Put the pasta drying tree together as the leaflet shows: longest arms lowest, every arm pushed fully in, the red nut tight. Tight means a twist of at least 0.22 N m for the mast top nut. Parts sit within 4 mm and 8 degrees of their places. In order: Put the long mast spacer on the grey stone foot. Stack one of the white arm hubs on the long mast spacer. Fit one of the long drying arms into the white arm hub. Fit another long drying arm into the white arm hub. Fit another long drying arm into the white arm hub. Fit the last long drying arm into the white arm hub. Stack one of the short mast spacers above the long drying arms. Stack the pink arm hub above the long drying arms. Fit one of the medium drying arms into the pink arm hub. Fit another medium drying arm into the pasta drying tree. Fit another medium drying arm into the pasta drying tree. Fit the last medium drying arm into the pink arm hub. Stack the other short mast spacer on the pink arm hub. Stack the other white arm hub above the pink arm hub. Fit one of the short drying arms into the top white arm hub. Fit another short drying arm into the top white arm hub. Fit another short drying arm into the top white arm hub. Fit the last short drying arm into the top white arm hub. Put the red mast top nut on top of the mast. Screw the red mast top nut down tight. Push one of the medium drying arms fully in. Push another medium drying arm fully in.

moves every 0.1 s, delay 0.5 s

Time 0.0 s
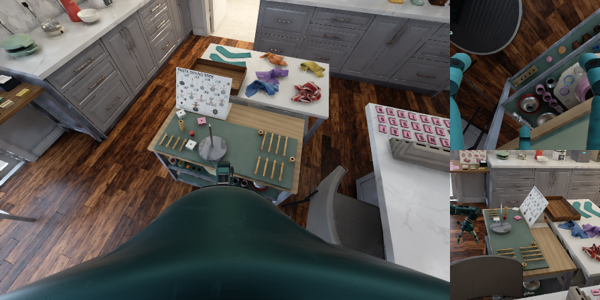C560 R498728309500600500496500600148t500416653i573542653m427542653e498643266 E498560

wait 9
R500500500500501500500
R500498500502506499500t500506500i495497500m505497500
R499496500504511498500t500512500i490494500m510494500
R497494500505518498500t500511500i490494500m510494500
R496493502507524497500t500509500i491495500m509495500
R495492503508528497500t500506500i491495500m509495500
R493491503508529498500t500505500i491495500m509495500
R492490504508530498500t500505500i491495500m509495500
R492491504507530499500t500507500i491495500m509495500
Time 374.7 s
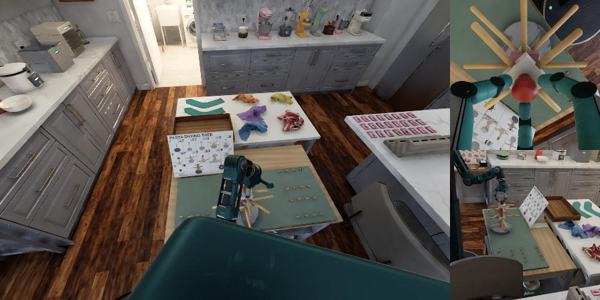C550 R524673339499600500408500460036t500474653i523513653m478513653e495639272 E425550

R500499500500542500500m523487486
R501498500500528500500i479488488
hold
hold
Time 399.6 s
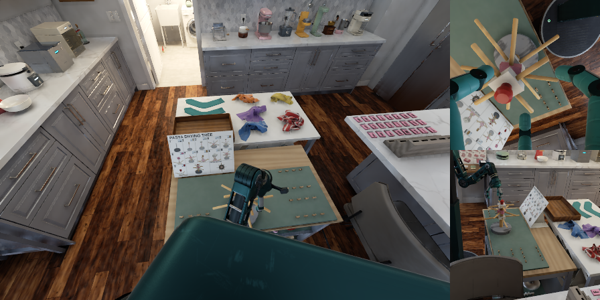C550 R532661321500600501420500440096t500444653i548528653m451528653e498644260 E425550

R500500500
hold
hold
hold
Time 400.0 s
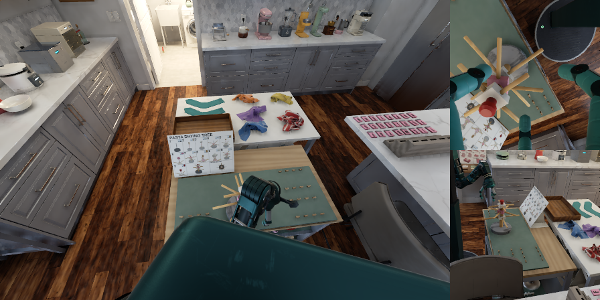C550 R535661312501600500419500441098t500443653i549528653m450529653e498645256 E425550

R500501501
hold
hold
hold
hold
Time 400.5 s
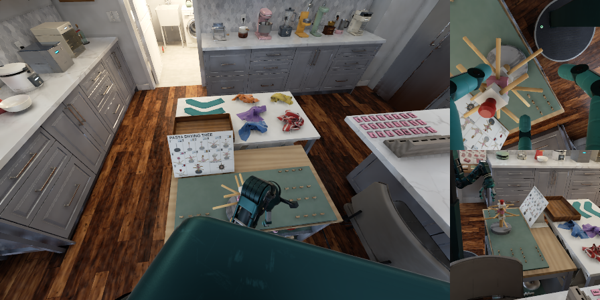C550 R535661312500600500419500442098t500442653i549528653m450529653e498645256 E425550

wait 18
R496495504499499496500
R491491510498498491500
R482492522496496488500
R473499532495494487500
R466506540496492486500
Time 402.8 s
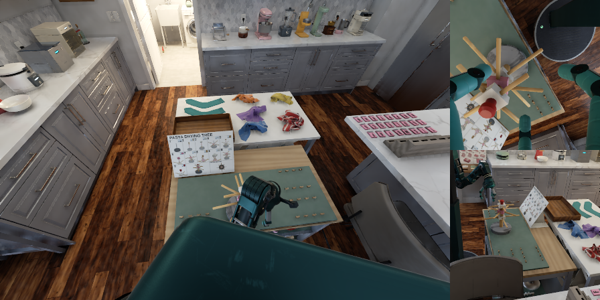C550 R535661312500600499419500442098t500442653i549529653m450529653e498645256 E425550

R463512543496492486500
R463517543496492487500
R464520541497491488500
R465522539497491489500
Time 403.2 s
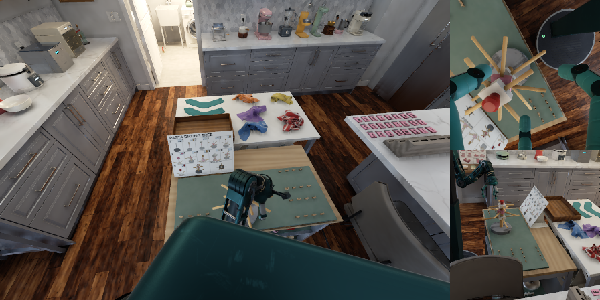C550 R529659320515599495423509437098t500442653i549529653m450529653e494644262 E425550

R466524538497491489500
R469526535498492490500
R472527531498492491500
R479525525499493492500
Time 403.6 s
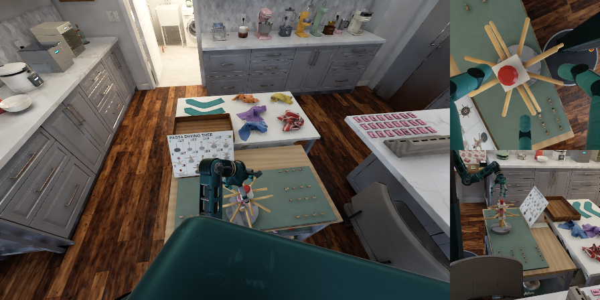C550 R515665337535593492434519428098t500442653i549529653m450529653e485641269 E425550

R485522519500494493500
R492519512500496496500
R497515507501498497500
R500509502
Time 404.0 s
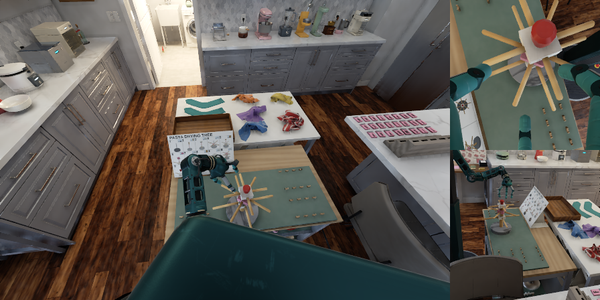C550 R503674351548587493444524420098t500442653i549529653m450529653e479638276 E425550

hold
hold
hold
R500500500
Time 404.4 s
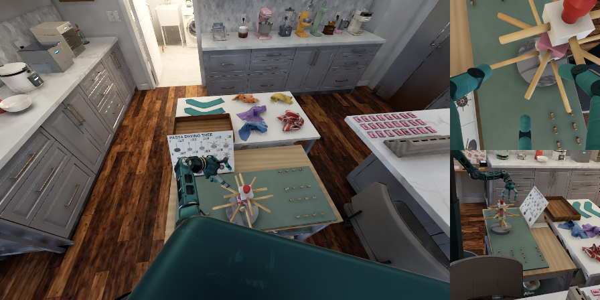C550 R498683358557582495453528416098t500442653i549529653m450529653e474632283 E425550

hold
R502503500
R507509500
R510514499
R511514499
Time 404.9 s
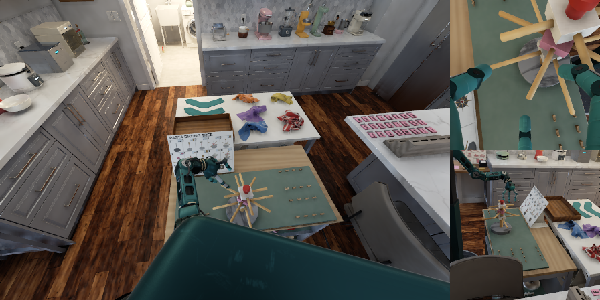C550 R498684358557582496453529417098t500442653i549529653m450529653e474632283 E425550

R509510499500500501500
R506504498
R504501497
R504500497
R504500498
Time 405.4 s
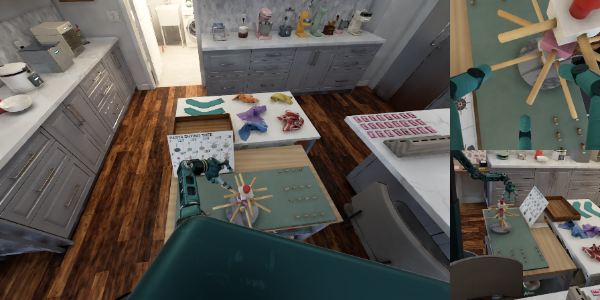C550 R501688358557582496453529417098t500442653i549529653m450529653e475632283 E425550

hold
R501500501
R501500502
R502500502
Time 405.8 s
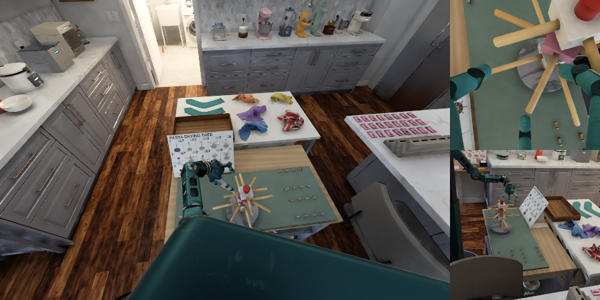C550 R503690357557582496453528417098t500442653i549529653m450529653e476633282 E425550

R501500501
R499500501
R497500502
R496500502
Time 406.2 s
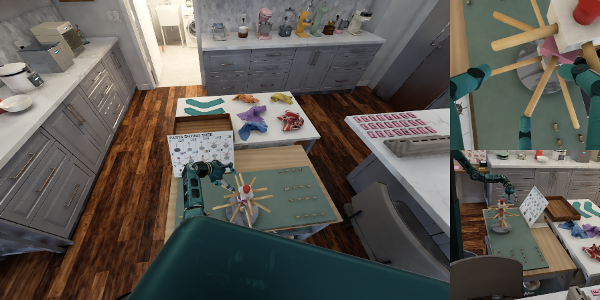C550 R504690357556582496453528417099t500442653i549529653m449529653e477633282 E425550

R495500503
R493496502
R491489502
R490486501
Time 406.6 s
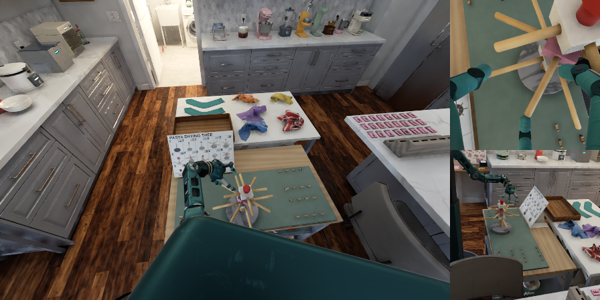C550 R504690358557582496453528417099t500442653i549529653m449529653e476633283 E425550

R490486500
R492489500
hold
hold
